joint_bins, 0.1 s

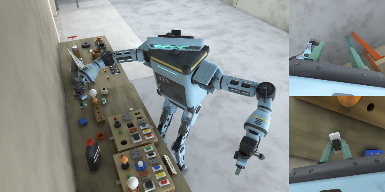R joints 92 58 -96 60 -88 70 -1, 522 -537 55, 0 -1 -100, -7 100 -1, 25. L joints 66 106 -80 100 96 -60 96, 249 646 107, 0 1 -100, 97 24 0, 68. Torso joints 479. Base. Camera 1151 802 1258, -55 -55 -63, -70 72 -2

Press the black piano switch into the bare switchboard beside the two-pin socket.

130 134 128 152 122 130 152 0 128 128 128 128 128 128 128 158 128 128 128 128
